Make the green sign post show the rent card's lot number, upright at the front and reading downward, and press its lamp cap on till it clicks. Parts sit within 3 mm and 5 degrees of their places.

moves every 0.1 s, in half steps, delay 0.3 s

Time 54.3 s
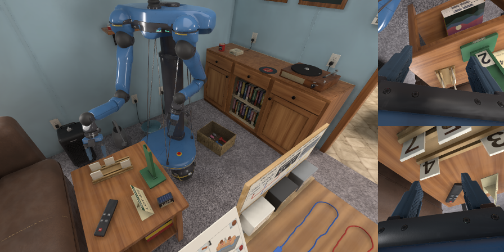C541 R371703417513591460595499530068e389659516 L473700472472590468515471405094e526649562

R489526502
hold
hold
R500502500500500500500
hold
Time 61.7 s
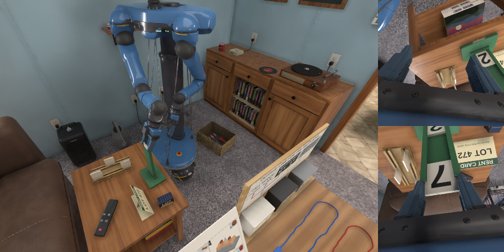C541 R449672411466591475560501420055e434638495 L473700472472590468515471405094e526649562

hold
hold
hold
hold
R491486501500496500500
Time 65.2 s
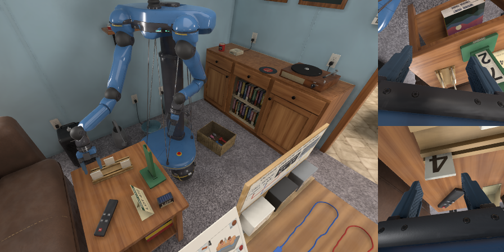C541 R369714404520590463588500547068e383647500 L473700472472590468514471405094e526649562

hold
R502522499
R502538499
R500538500
R500532500
R499518498
R499506498
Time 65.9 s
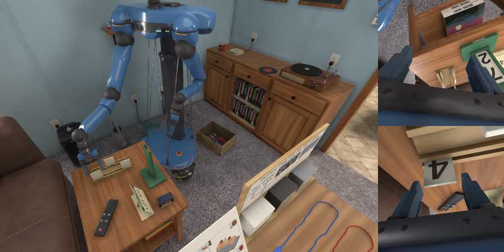C541 R369719404520591463588500548068e383647499 L473700472472590468515471405094e526649562

hold
hold
R500504500500500500474
hold
R500502500
hold
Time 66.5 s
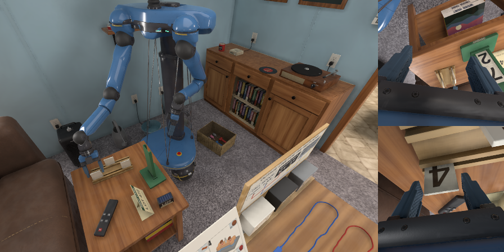C541 R369722404520591463588500547068e382645498 L473700472472590468514471405094e526649562

hold
hold
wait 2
R500478500
R500452500
R500430500
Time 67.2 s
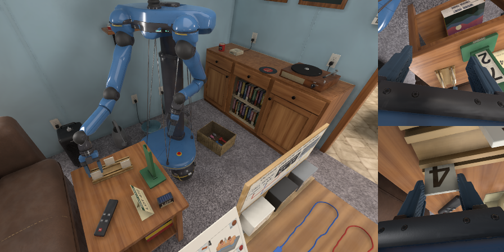C541 R369722404520590463588500547055e382645498 L473700472472590468514471405094e526649562

R502416499502502499500
R503412498502514499500
R511414498500528500500
R530422499500534500500
R547430501500536500500
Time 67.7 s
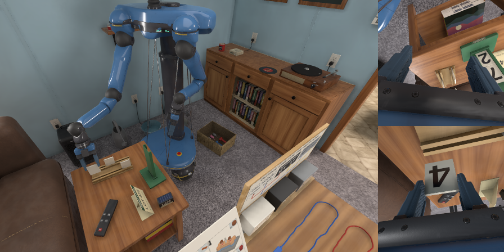C541 R369704404519591462589500545055e383648501 L473700472472590468514471405094e526649562

R559442503500536500500
R566448503500536500500
R569452504502536499500
R569452504500536500500
R569450504500536500500
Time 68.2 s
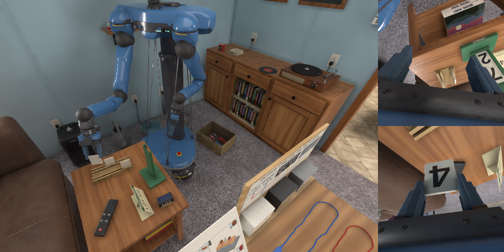C541 R381684404505591458599500514055e391653504 L473700472472590468515471405094e526649562

R570450506500536500500
R572452505500536500500
R573456506500536500500
R573458506500536500500
R576464507500536500500
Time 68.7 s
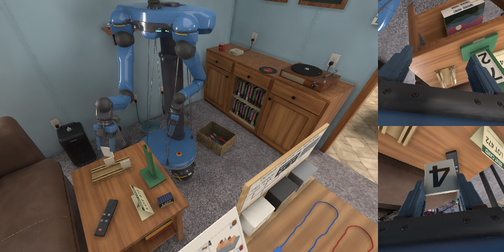C541 R400670406490591459598501479055e403652503 L473700472472590468514471405094e526649562

R580472507500536500500
R583478508502534499500
R584484509502534499500
R586490508499536498500
R584496509499534498500
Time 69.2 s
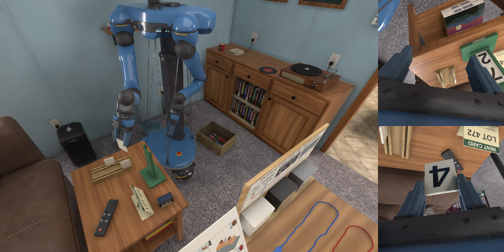C541 R422659408477591464584501446055e416646497 L473700472472590468515471405094e526649562

R579502510500532500500
R564506507500522500500
R547506505500512500500
R524504502
R507502500499502498500
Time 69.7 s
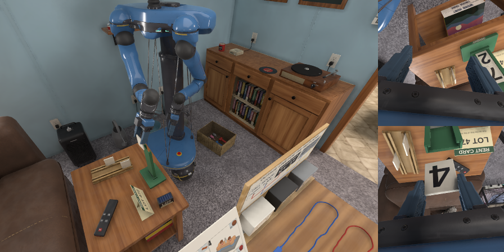C541 R444657410467591474563501422055e431637493 L473700472472590468515471405094e526649562

hold
hold
R500502500
hold
R500504500
